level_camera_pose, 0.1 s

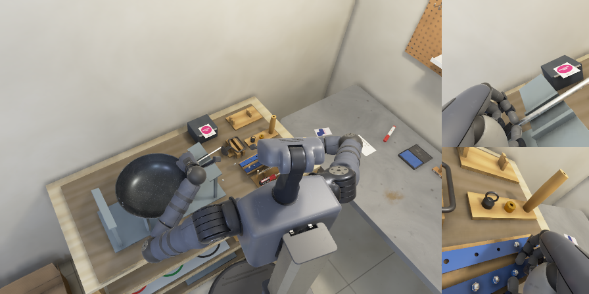R 272 1453 1083, 0 100 0, 23 0 97, 10, tips 17 29 107, 18 65 107, 6 43 74, -10 40 66, -22 39 59. L -97 1293 923, 8 94 34, 55 25 -80, 0, tips 18 -36 107, 19 -53 108, 6 -44 65, -10 -42 57, -23 -46 100. Base. Camera 1478, 1 78 62, 100 -2 0
R568863521500600500523500597010t500500500i500500500m500500500r500500500l500500500 L476823481508594534555525420000t500500500i500500500m500500500r500500500l500500500 B500500500

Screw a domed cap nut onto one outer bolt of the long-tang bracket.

R568863521500600499523501597003t500505500i500495501 Lt500496498i501503498
